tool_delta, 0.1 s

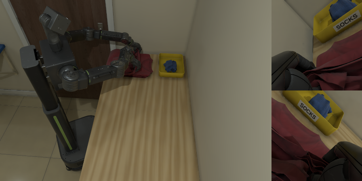R 8 1198 1266, -11 99 1, 99 11 -8, 1, tips 17 34 104, 14 49 106, 3 46 105, -10 41 101, -23 42 92. L 23 1197 1470, 7 100 2, -96 7 -27, 5, tips 11 -31 104, 20 -48 106, 4 -49 105, -12 -45 103, -24 -44 92. Base. Camera 1265, 0 76 65, 100 -1 0

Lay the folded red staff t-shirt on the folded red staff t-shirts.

R500508499500500502503t496490501i503508501m500514502r499523504l496522502 L502491501500500502506t502509501i497486501m499484501r500482501l497480502
